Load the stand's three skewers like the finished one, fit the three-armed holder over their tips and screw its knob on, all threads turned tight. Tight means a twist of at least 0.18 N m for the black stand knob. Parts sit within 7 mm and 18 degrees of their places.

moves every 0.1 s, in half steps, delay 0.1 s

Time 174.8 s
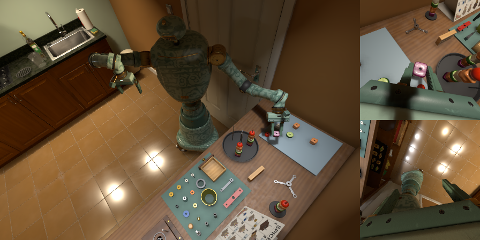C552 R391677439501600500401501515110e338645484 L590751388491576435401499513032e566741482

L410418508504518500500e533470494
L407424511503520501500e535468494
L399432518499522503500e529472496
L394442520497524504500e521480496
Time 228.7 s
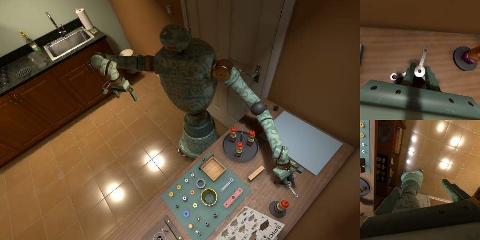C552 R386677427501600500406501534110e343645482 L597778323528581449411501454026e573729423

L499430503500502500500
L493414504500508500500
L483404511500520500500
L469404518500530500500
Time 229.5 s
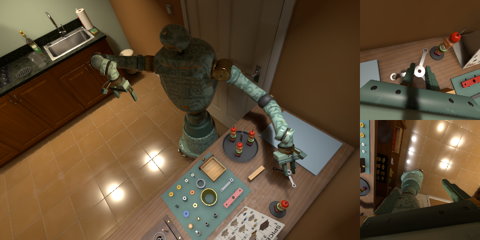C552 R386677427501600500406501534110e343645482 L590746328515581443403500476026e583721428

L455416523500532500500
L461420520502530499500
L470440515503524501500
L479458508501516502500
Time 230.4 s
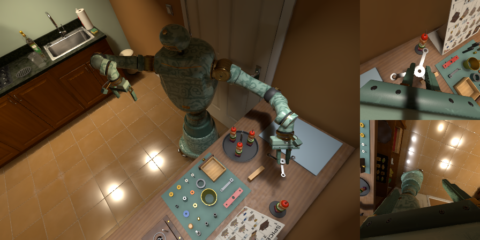C552 R386677427501600500406501534110e343645482 L578723333497581442400500505026e590710429

B504489515
B509479530
B514469544
B518461557
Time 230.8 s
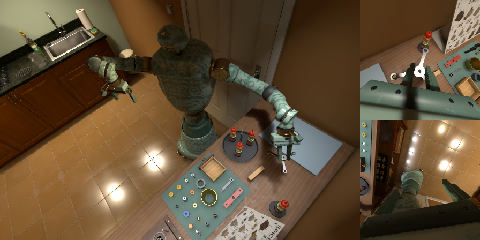C552 R384677422501600500404501528110e339645476 L581723339500581441400500499026e588710434

B521454566
B523450573
B524448575
B524449574
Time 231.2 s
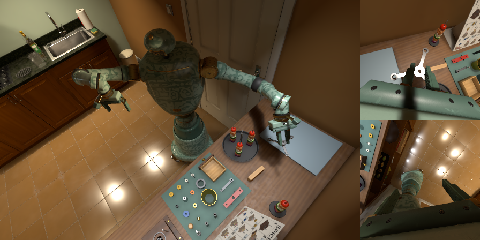C552 R379677406501600500401501512110e324645450 L587723358510581442402500483026e576711454

B523451571
B521456565
B518462556
B513471542
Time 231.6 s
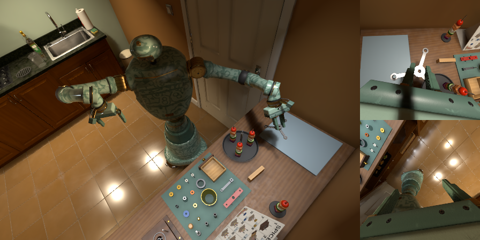C552 R376678384501600501401501489110e314645417 L589723383523581446408500461026e560711473

B508481527
B503491513
hold
hold
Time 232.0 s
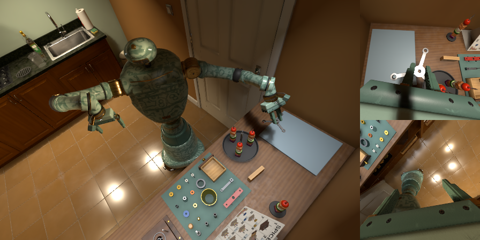C552 R376678377501600501402501482110e312645403 L589723391527581448411500454026e551711480

hold
hold
L475498495500508500500
L449500492500516500500
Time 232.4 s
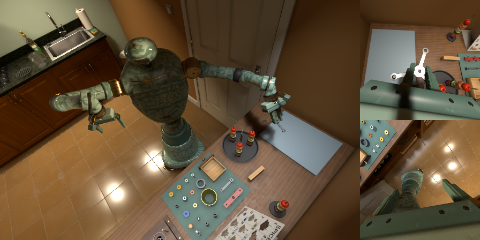C552 R376678377501600501402501482110e312645403 L589723391526581448411500455026e552710480

L418502488500526500500
L395502484500534500500
L384502483500540500500e494512501
L381500482499540503500e496510496
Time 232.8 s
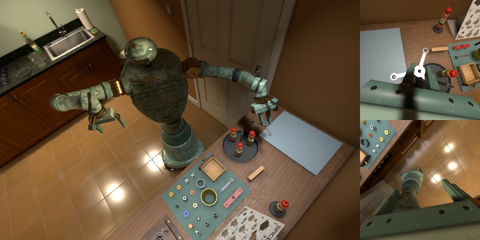C552 R376677377501600501402501482110e312645403 L571723388516581444404501474026e551712482

L385500482499540503500e498504492
L393502483501538502500e501500488
L415500487500530500500
L440500492498520501500
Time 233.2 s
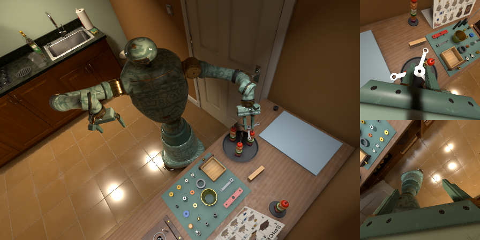C552 R376677377501600501402501482110e312645403 L548724384500581442400500500026e550713480

L469498496498510501500
L488498499501504502500
L498498501
hold
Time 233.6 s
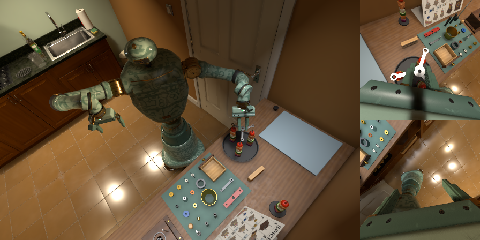C552 R376677377501600501402501482110e312645403 L543724383495581441400499507026e551713479

hold
L499500503500504500500
L500502504500508500500
L501504506500508500500
L503504505500508500500
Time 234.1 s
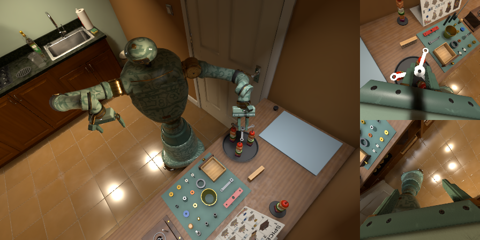C552 R376677377501600501402501482110e312645403 L543724384493581442401499510026e550713479

L500504504500508500500
L500504504500510500500
L501504506500510500500
L501504506500508500500
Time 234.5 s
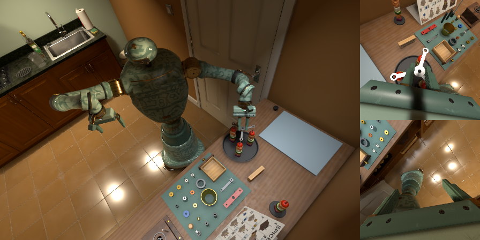C552 R376677377501600501402501482110e312645403 L543725385490581442401499516026e550714480

L500508504500506500500
L501512502
L500514500
L500516500
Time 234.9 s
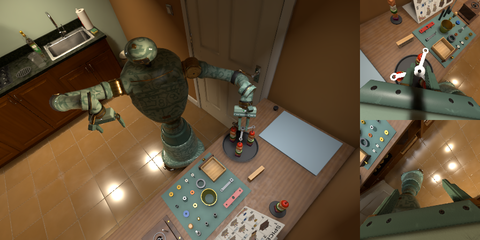C552 R376677377501600501402501482110e312645403 L543727385487581443402499521026e549716481

L499516503
L499518503
L500520500e488520499
L500520500e488520499
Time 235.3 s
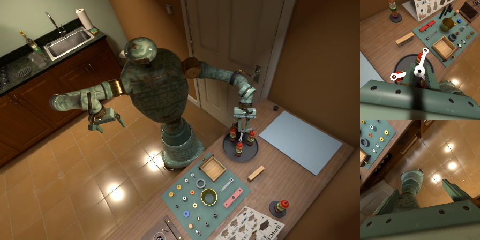C552 R376677377501600501402501482110e312645403 L543731385487581443402499521026e547719481

L500520500e489518501
L499516503e492512502
L499510503
hold
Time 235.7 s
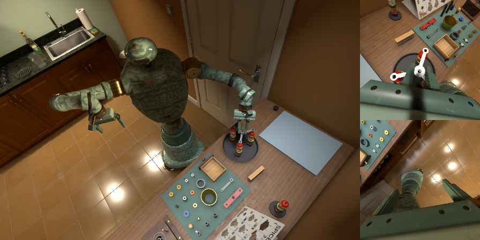C552 R376677377501600501402501482110e312645403 L543735385487581443402499521026e545722481

L500500500
hold
hold
L500500500500500500514
hold
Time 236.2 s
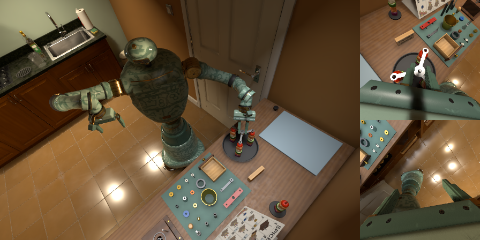C552 R376677377501600501402501482110e312645403 L543736385487581443402499521026e545723481

hold
hold
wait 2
L498478501
L499456503
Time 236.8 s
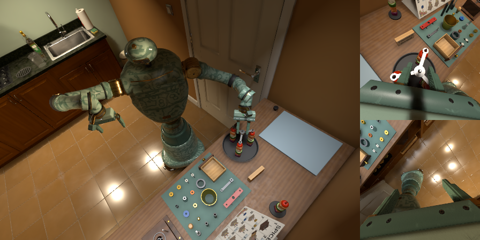C552 R376677377501600501402501482110e312645403 L543736385487581443402499521040e545723481

L502446504500488500500
L504452503502476499500e521462498
L506466504502468499500e515470499
L509482504502464499507e511478504
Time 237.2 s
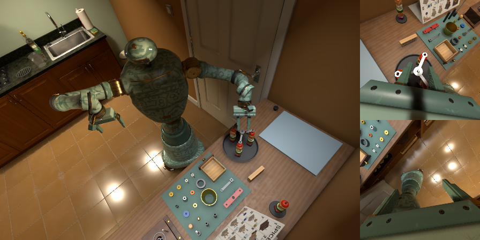C552 R376677377501600501402501482110e312645403 L544725386494581442400499509040e549715481

L513494507501462502500
L514496511501462502500
L516500514503462501500
L520502517502462499500
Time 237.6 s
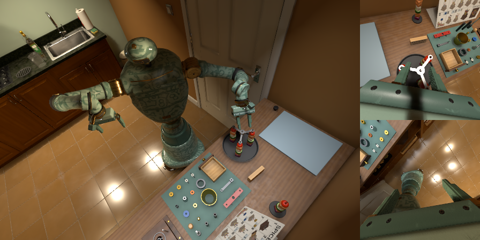C552 R376678377501600501402501482110e312645403 L546724387507582443401499485047e551711482

L524506521502462499500
L526508525503462501500
L528510528503462501500e501494511
L531514531503464501500e497502513
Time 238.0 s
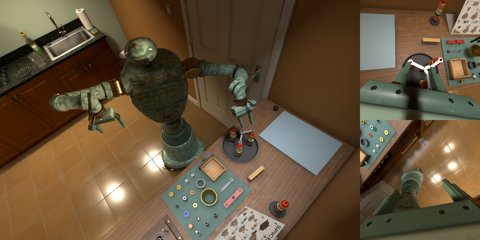C552 R376677377501600501402501482110e312645403 L552725392524583450410499456047e552707484

L533518535503464501500e497504515
L538520539503462501500e495506516
L541524542504462503500e491512518
L546528546504462503500
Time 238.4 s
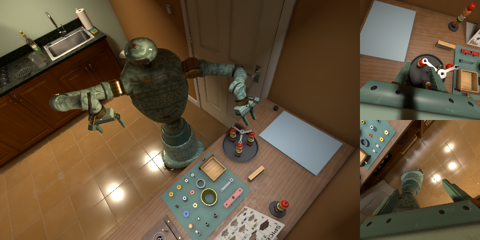C552 R376678377501600501402501482110e312645403 L558728398535584458423500436047e552709488

L549532549503462501500
L551534552503462501500
L556538557503462501500
L558540558501462502500
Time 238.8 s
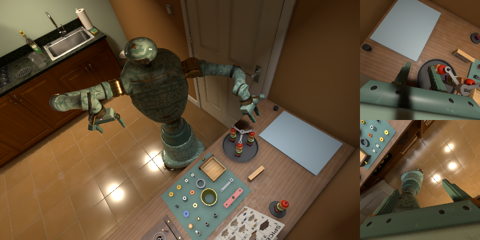C552 R376677377501600501402501482110e312645403 L568735409543585471444500417047e548713493

L562542560502462504500
L563544562502462504500
L563544562501462502500
L567546565503460501500
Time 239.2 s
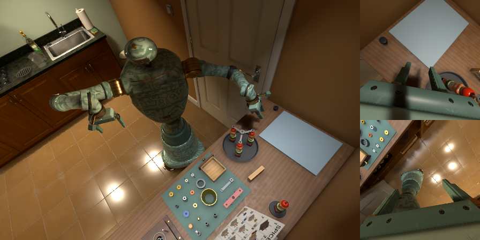C552 R376677377501600501402501482110e312645403 L582745423548587486471500404047e543719498

L569548566503462501500
L568548564501462502500
L567546562501462502500
L564544560501462502500
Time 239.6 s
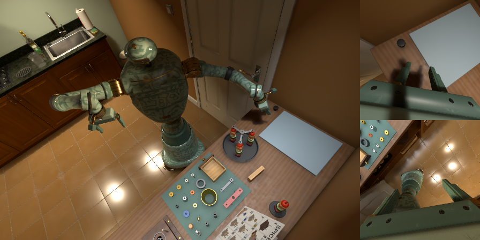C552 R376677377501600501402501482110e312645403 L596756437548588501499501400047e540722500

L563542558500462500500
L564540555500462500500
L559536551500464500500
L554530544500466500500
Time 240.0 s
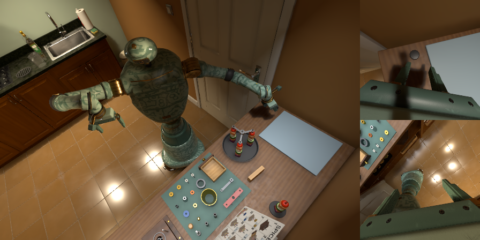C552 R376677377501600501402501482110e312645403 L609765449545588515527502404047e540724499

L540522534500474500500
L529514521499482498500
L513506509499492498500
hold
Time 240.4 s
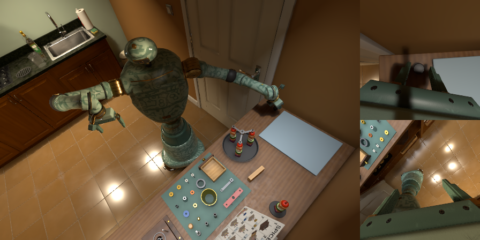C552 R376677377501600501402501482110e312645403 L617769456542588522543502410047e542723495

L500498500500500500500
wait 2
L500512500
L499522498
L497530499
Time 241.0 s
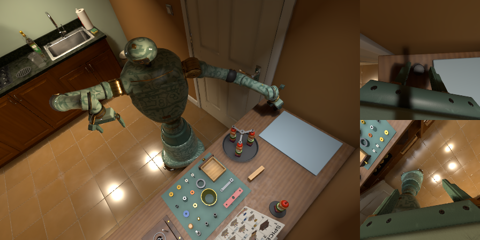C552 R376677377501600501402501482110e312645403 L617771456542588522543502410047e542723494

L499528498
L500526500
L500520500500500500497
L499516503
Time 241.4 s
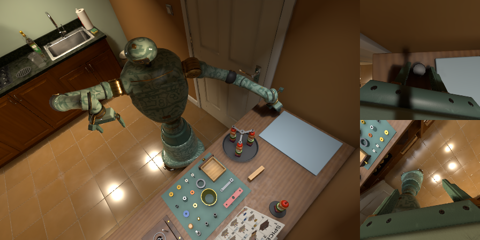C552 R376677377501600501402501482110e312645403 L616777456542588522543502410046e541724493

L500506500500500500497
L500502500
L500500500500500500497
hold
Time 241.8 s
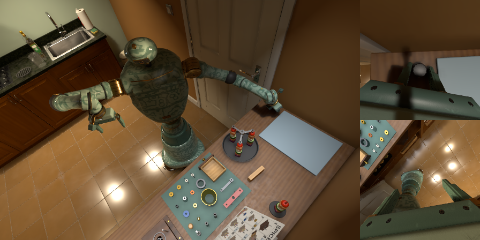C552 R376677377501600501402501482110e312645403 L617778456542588523543503410038e541725493

L498498501500500500497
hold
L500500500498500501497
hold
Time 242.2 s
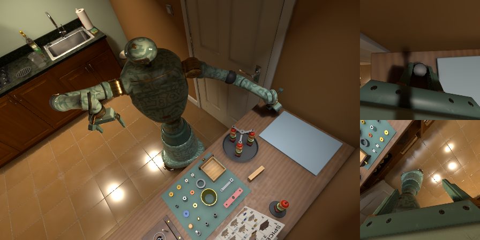C552 R376677377501600501402501482110e312645403 L616778456542588523543503410032e541725493

L500500500499500498497
hold
L500500500500500500497
hold
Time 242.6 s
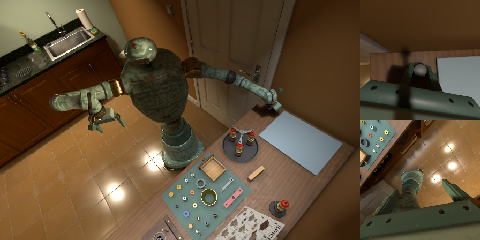C552 R376677377501600501402501482110e312645403 L616778456543588522543502410031e541725493

hold
L499478503
L498454501
L494428492500506500500
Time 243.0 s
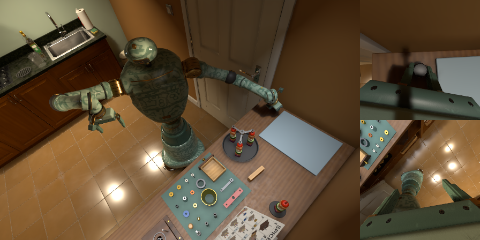C552 R376677377501600501402501482110e312645403 L616775456542588522543502410031e541724493

L486412480500512500500e511480512
L471412465500522500500
L459424449500532500500
L448434437500536500500
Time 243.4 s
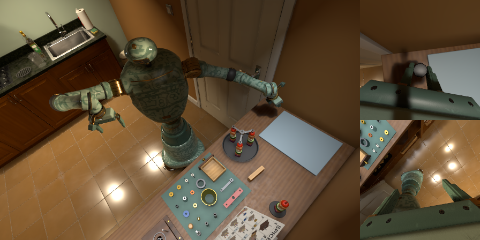C552 R376677377501600501402501482110e312645403 L612759450545588516532501405031e542721496

L442442431501538502500
L436448427501538502500
L434454428500538500500
L429460426500538500500
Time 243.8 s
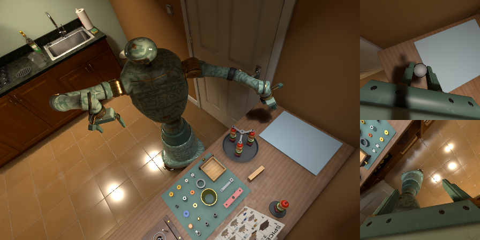C552 R376677377501600501402501482110e312645403 L602748438547588506509502400031e544720495

L425462423500538500500
L423466423500538500500
L421468423498538501500
L419470424499538503500
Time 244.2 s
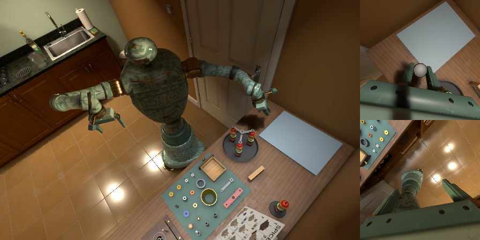C552 R376677377501600501402501482110e312645403 L585739420547588491479502402031e547715492

L419472424499538503500e525462465
L419472424501538502500e525460461
L416472426498540501500
L415472429498540501500
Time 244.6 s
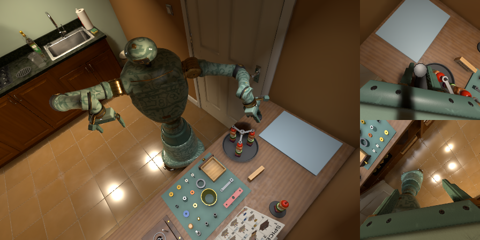C552 R376677377501600501402501482110e312645403 L571734406543588481457501410031e552707485

L416472435499538503500e515466445
L420470440499536503500e505492439
L426472448499534503500e494518440
L440476461499528503500e493516450
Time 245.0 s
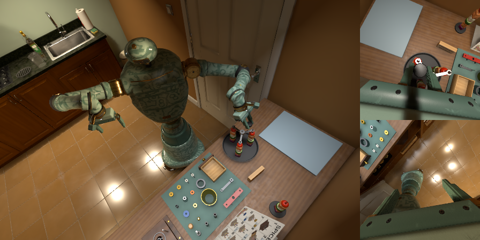C552 R376678377501600501402501482110e312645403 L552727391535588468432501427031e555701475

L459482476501518502500
L478492488500510500500
hold
hold
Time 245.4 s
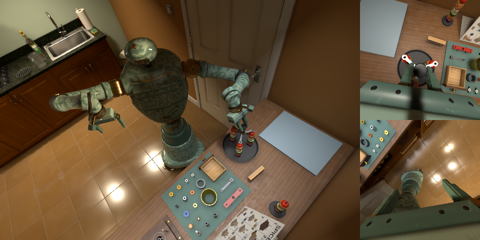C552 R376677377501600501402501482110e312645403 L545725386531588465424501435031e554703467

L500498500
hold
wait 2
L499506503498500501500
L497514504497500499500
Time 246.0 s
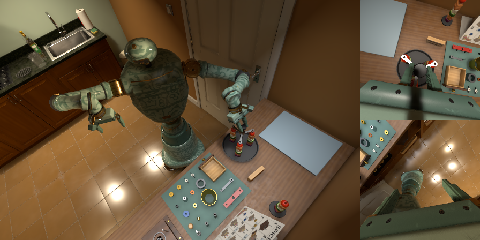C552 R376677377501600501402501482110e312645403 L545724386531588465424500435031e554703467

L497518504
L499516503
L500514500
L500514500500500500515
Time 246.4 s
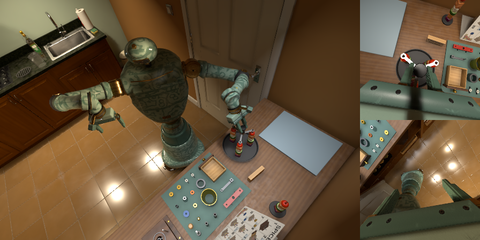C552 R376677377501600501402501482110e312645403 L544728386531588463424500435031e554705469

hold
hold
L499500503
L501500502501500502500
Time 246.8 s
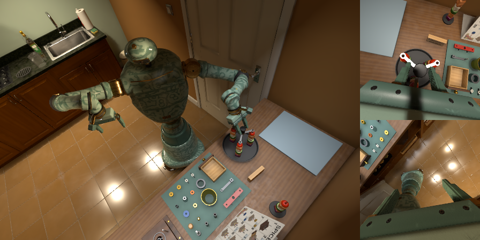C552 R376677377501600501402501482110e312645403 L544730386531588464424500435046e554706469

L500502500509500509500
L500502500519500515500
L498502501525500519500
L498500501527500522500
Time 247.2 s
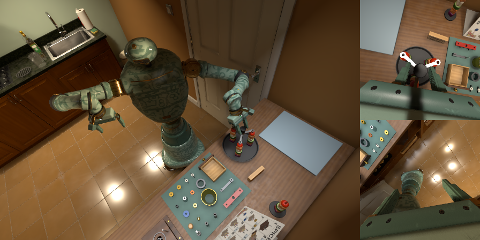C552 R376677377501600501402501482110e312645403 L544730386526592469424500435046e554705467

L496500502529500526500
L497500504529500526500
L497498504526500520500
L497498504522494518500
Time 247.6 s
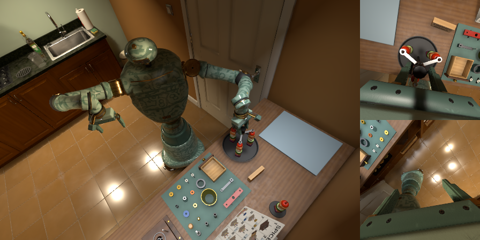C552 R376677377501600501402501482110e312645403 L544730386512598486424500435046e554701459

L497498504513466512500
L499500503503438505500e502486495
L499500503499422503500
L499500503498418501500
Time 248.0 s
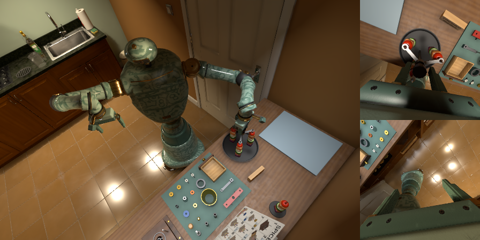C552 R376678377501600501402501482110e312645403 L543730387501600500435501424046e554697456

L500498500500418500500
L500498500498424501500e503490501
L500498500498450501500
L498500501500480500500
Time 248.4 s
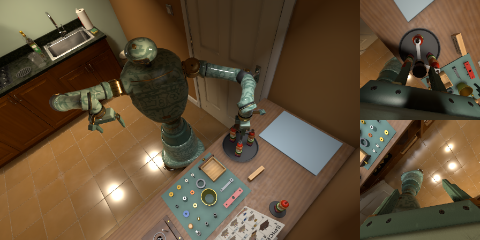C552 R376677377501600501402501482110e312645403 L543730387501600500487500401046e555694456

hold
hold
hold
L501498502
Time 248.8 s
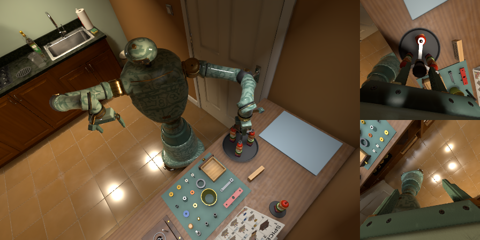C552 R376677377501600501402501482110e312645403 L543730387501600500503500400046e555694456

L501498502502500499481
hold
L498500501
hold
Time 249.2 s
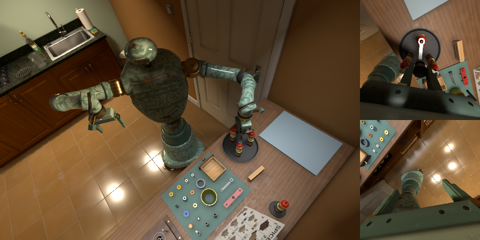C552 R376677377501600501402501482110e312645403 L543730387502600501503500400031e555693456

hold
L500502500500500500495
L500504500500506500500
L500504500500544500500
L500504500503586501500
L500504500503608501500e492524493
